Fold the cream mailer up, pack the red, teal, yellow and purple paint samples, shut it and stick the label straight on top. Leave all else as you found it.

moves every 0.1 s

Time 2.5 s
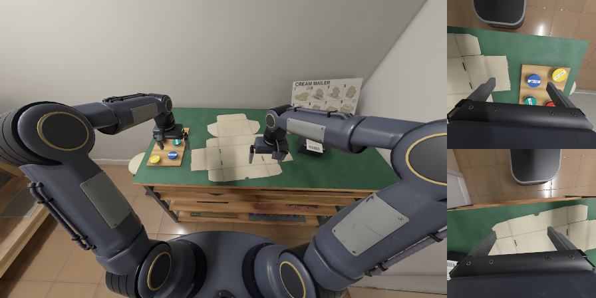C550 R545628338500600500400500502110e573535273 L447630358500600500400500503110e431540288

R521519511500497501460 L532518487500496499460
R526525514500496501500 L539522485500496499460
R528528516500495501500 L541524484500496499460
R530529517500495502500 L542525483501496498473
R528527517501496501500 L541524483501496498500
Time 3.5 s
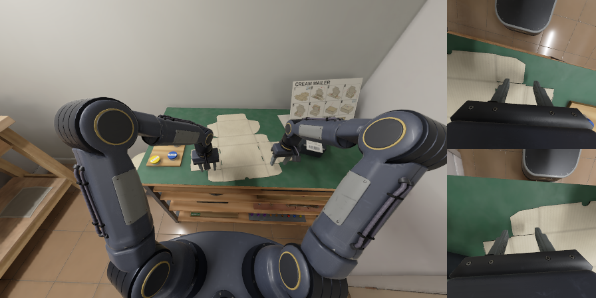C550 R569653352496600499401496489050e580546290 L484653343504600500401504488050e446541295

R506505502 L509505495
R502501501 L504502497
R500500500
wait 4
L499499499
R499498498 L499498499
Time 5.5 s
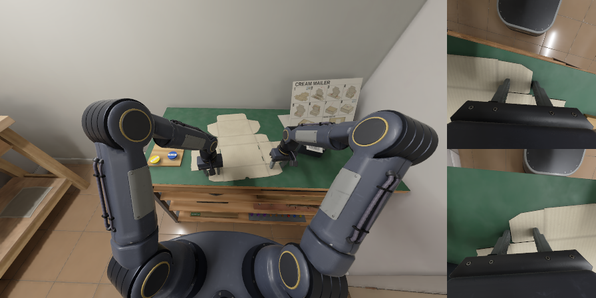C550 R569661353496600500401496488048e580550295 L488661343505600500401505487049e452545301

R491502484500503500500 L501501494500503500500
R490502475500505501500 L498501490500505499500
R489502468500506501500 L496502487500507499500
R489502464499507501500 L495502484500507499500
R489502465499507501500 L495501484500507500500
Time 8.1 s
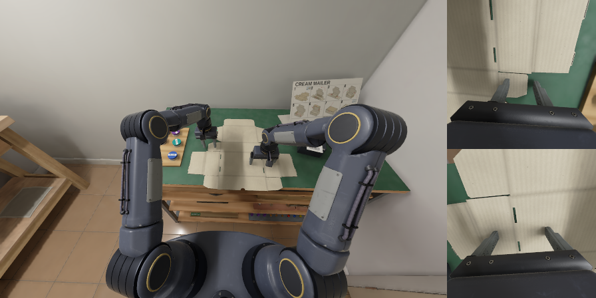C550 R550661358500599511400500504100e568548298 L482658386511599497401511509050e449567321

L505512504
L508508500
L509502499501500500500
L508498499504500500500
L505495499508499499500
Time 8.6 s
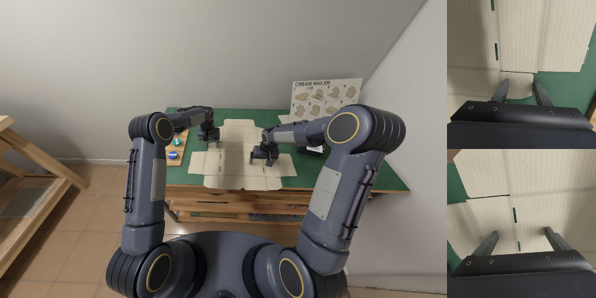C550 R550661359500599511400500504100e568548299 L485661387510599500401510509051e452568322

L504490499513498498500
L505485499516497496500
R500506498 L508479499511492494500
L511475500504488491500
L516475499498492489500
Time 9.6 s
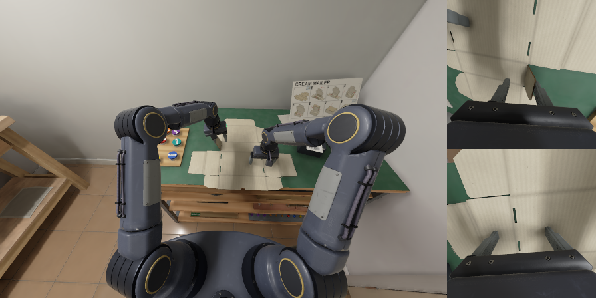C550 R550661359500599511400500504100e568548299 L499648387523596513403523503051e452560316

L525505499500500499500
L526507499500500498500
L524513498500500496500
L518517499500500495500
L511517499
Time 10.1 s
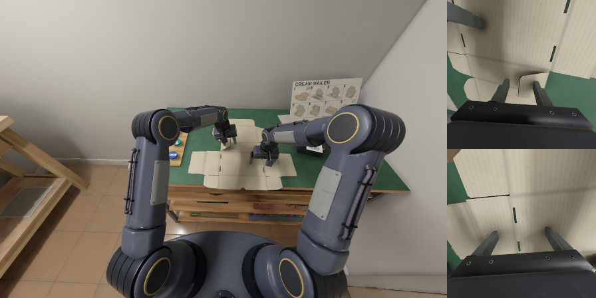C550 R550661359500599511400500503100e567548299 L511654387527595513404527503050e458564319

L505513499
L502507499
hold
hold
L498497493499500501500
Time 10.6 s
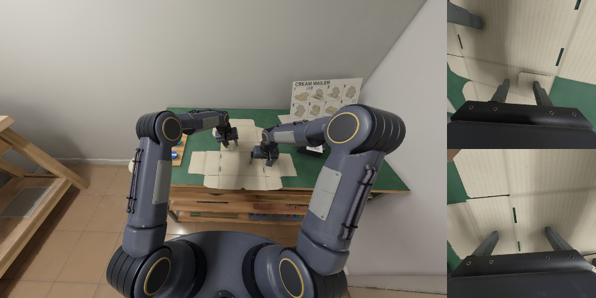C550 R550661359500599511400500503100e567548299 L513657387528595513404528503050e459566320

L495494485499501502500
L489492473498501503500
L484493464497502503500e486479484
L477495458497502504500e482477482
L471498455496502504500
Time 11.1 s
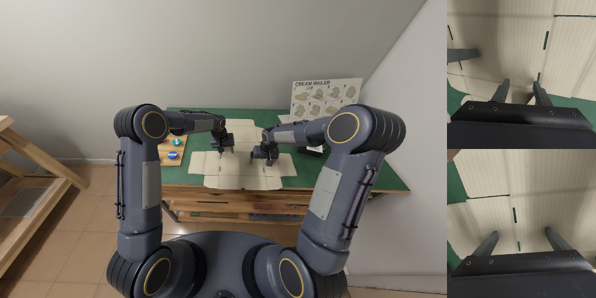C550 R550661359500599511400500503100e568548299 L504654370522597508403522505050e453556313

L469500454496502504500
L469501453496502505500
L469501453496502505500
L469500453497502505500
L469501455497502504500
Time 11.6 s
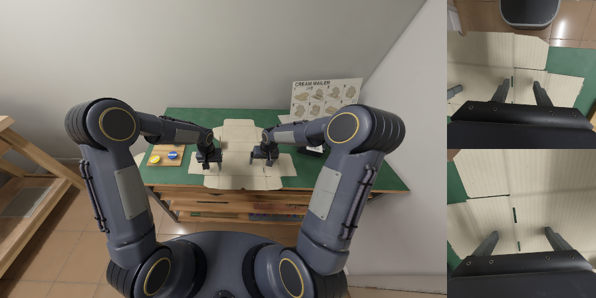C550 R550661359500599511400500503100e568548299 L488655346515599502401514507050e444545301

L473503457496502504500
L481507469497502503500
L489511480498501502500
L498513491
L504513496
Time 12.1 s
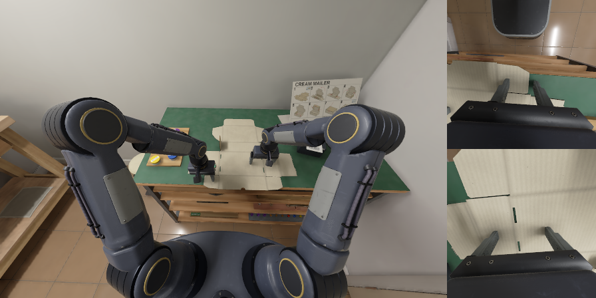C550 R550661359500599511400500503100e568548299 L482660334511599498401511509050e441542296

L508507499
L509502500501500501500
L508499500504500500500
L505495500508500499500
L504490500513499497500
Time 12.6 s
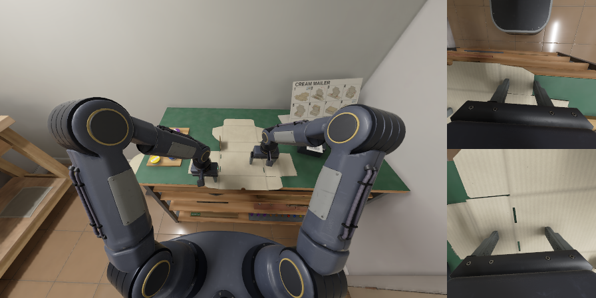C550 R551661359500599511400500503100e568548299 L484660334510599506401510509051e445541295

L505486500516497496500
L508480501511492494500
L511476502504488491500
L516475502499492488500
L521478501497499489500
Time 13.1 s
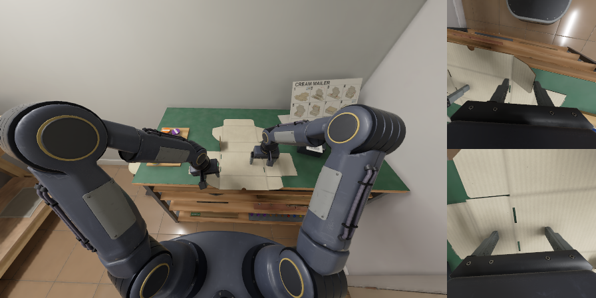C550 R551661359500599511400500502100e568548299 L487650334519596519402520497053e441536284

L525488500497504494500
L528498499498508500500
L527505497499513502500
L525505495500517502500
L525506495501518500500
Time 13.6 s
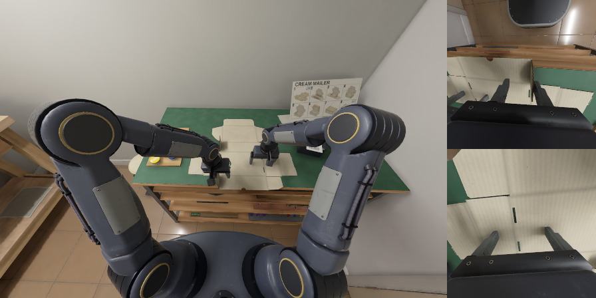C550 R551661359500599511400500502100e568548299 L501649333523597511404521517051e444538289

L526508495501519499500
L522513495501519498500
L517517495501519497500
L510517495501520498500
L503513495502518500500
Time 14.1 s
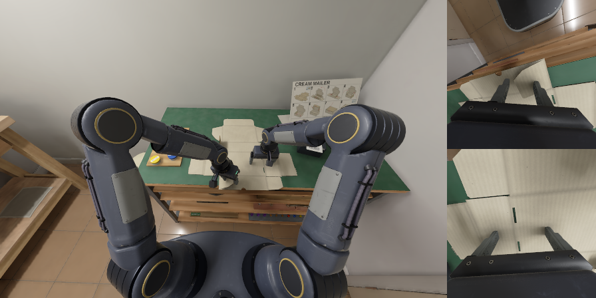C550 R550661359500599511400500502100e568548299 L510656331528596504415523547051e447543299

L501507496502513501500
L500502497503508502500
L500499496505509505500
L500497494508512507500
L500496493509513508500
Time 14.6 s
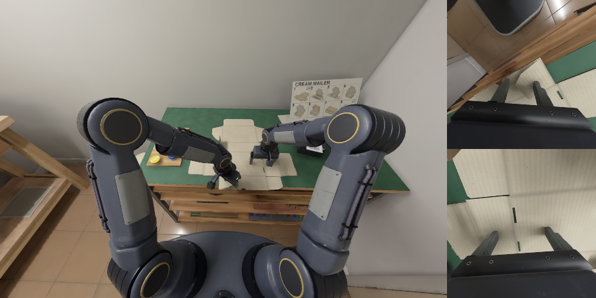C550 R550661359500599511400500503100e568548299 L510657328521597508427510568051e451543298

L500496493509514508500
L499496493510514508500
L499497493510515508500
L500497493510515508500
L500497493509514508500
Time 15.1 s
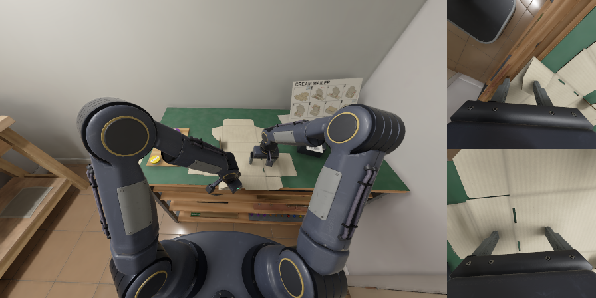C550 R550661359500599511400500503100e568548299 L510655325510597521448487584051e458539291

L500496493510514508500
L500496493510515508500
L500496494510515509500
L501497494509514509500e512497488
L504497495509514508500e513498490
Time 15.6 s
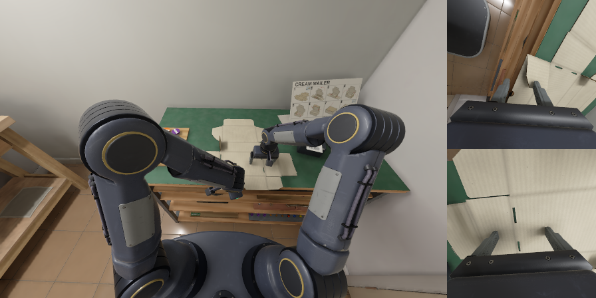C550 R550661359500599511400500503100e568548299 L510653322503593536475465591050e466536283

L507497497510515508500e516499489
L510498499510514508500
L511498500509513507500
L508498501506510505500
L505499500504506504500
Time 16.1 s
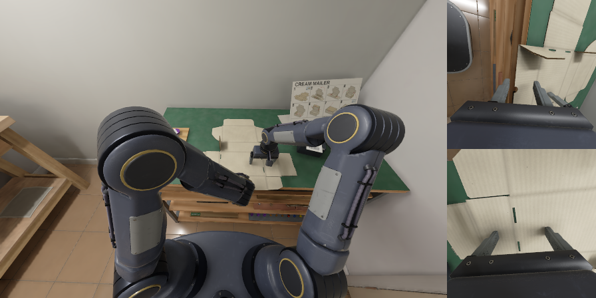C550 R550661359500599511400500503100e567548299 L515653322502587549499451587050e474536278

L503499500
hold
hold
L499500499
hold
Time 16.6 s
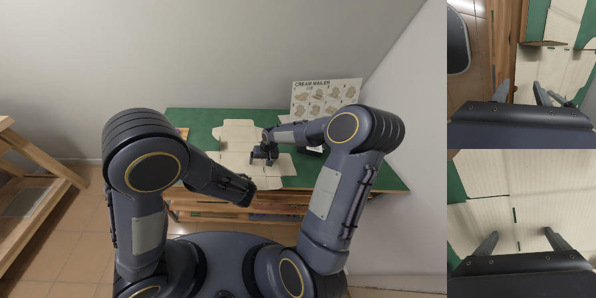C550 R550661359500599511400500503100e567548299 L516653322501587550502450587050e475536278

hold
L500505501503500500500
L501510504505500500500
L502516508508500500500
L502519511510500499500
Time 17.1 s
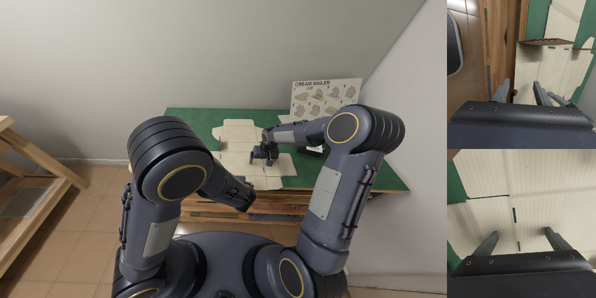C550 R550661359500599511400500503100e567548299 L516658325501582558502442582050e483539276

L501514512507500499500
L500505513504500500500
L500493511
L500485507500500500500
L500479507496499500500
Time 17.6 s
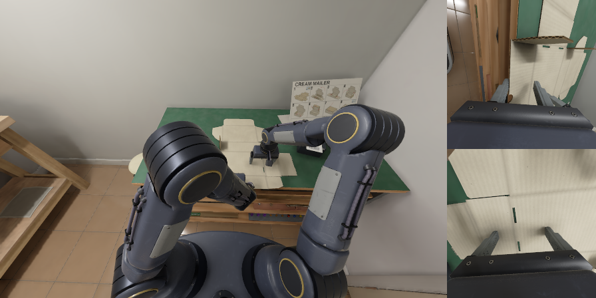C550 R550661360500599511400500503100e567548299 L516657330501579561502439579051e487541276

L500479511493499500500
L501481516489500500500
L501484520485500499500
L501490522483500499500
L502497523483500499500
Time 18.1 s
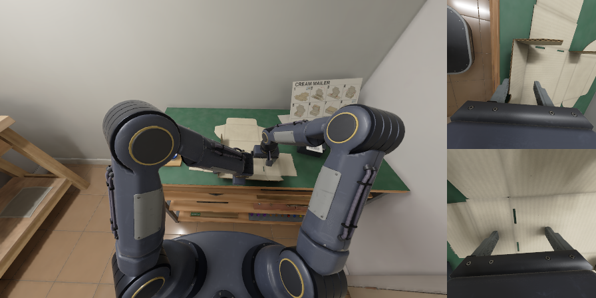C550 R551661360500599513400500504101e567548299 L516650338500592538502462592052e469539288

L503503520482500499500
L502507517481500499500
L501513514481500499500
L501517511482499500481
L501518504487499500500
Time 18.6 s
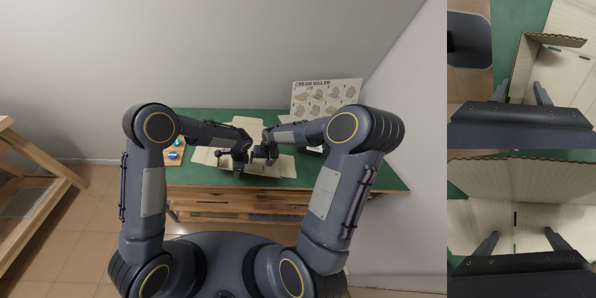C550 R551661360501599512400500505100e567548299 L517655345500600508502492600052e462551307

L501516498492500499464
L500511494497500499500
R500506494498498500460 L500508491498500500490
R501500495499496501460 L500509489498500500490
R505493496500494502460 L500509489497500500490
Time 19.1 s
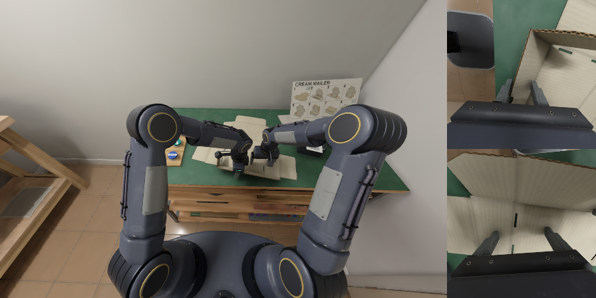C550 R551660359499599511400499501091e568548299 L517657343500600504502496600039e463553309

R514484495500490504460
R523479492501487506460
R535483488501486506460
R543489484501486506460
R545493480501486506460
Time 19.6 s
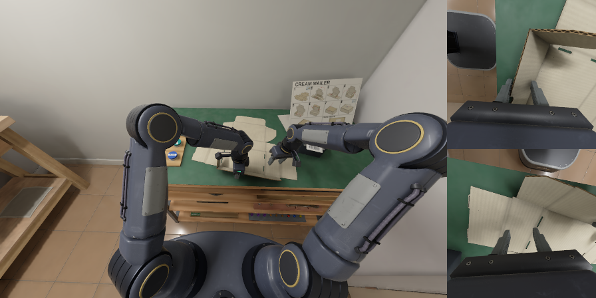C550 R565653354488599512402491480048e583546288 L517657342499600504503496600039e463552308

R539494475501486506460
R527495465501485506467
R511497459501485506500
R492498463501486506500
R478499477501487506500
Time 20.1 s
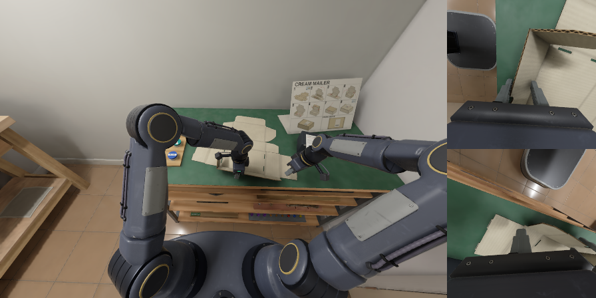C550 R574651336473596509414480454000e592543273 L517657342499600504503496600039e463552308

R472499499499493505500
R473499519497500505500
R477499530495508505500
R480500532494513505500
R477500528493516506500
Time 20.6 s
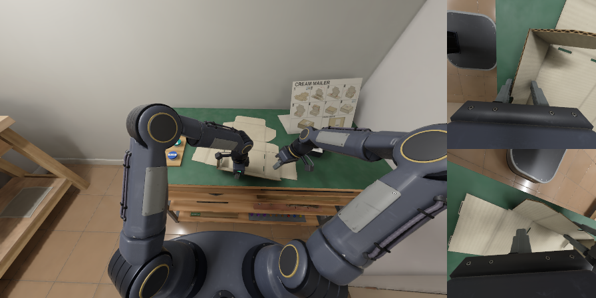C550 R562651347465593504412469463000e592547282 L517657342499600504503496600039e463552308

R472499519493516506500
R467499509493516506500
R466499499493515505500
R469499490492514503500
R474499484492512501500
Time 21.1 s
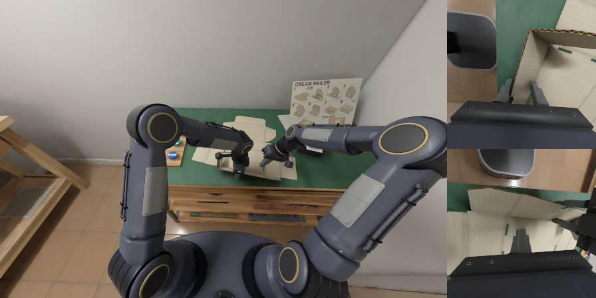C550 R546651348458591502409458493000e587549289 L517657342499600504503496600039e463552308

R483499483494509500500
R491500486497506500500
R496500492
R499499498
R501499509500499498500
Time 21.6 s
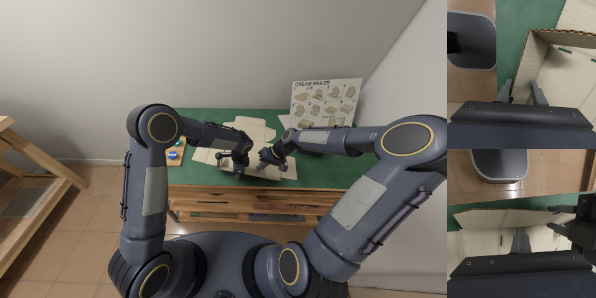C550 R542651344458591502409458502000e585546287 L517657342499600504503496600039e463552308

R503501520500499496540
R507502533500499493540
R513503542500498491540
R521504547500498490540
R527505547500498490531
